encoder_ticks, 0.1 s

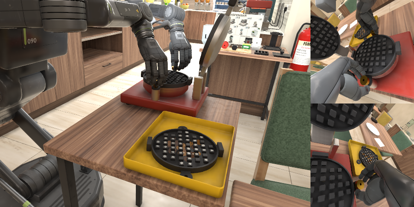R joints 104 -5 -95 81 64 -105 119, 519 73 865, 0 0 -100, 80 -60 0, 28, tips 15 25 124, 22 68 125, 4 67 125, -12 64 122, -27 66 110. L joints 104 67 -95 100 107 -55 -27, 519 283 865, 0 0 -100, -59 81 0, 27, tips 16 -26 125, 21 -68 125, 4 -67 125, -13 -63 121, -28 -65 109. Torso joints 185. Base. Camera 784 -612 1116, -33 85 -42, 92 38 5
3232,1997,970,2971,2772,853,3405,28,15,25,124,22,68,125,4,67,125,-12,64,122,-27,66,110,3231,2813,966,3182,3265,1422,1744,27,16,-26,125,21,-68,125,4,-67,125,-13,-63,121,-28,-65,109,185,0,0,2048

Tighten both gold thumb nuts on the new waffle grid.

3247,2076,960,3083,2735,985,3237,30,15,24,123,22,69,125,4,68,125,-12,68,122,-27,70,110,3266,2835,928,3280,3043,1462,2133,33,15,-24,125,21,-72,125,4,-70,125,-13,-70,121,-28,-72,109,184,0,0,2048
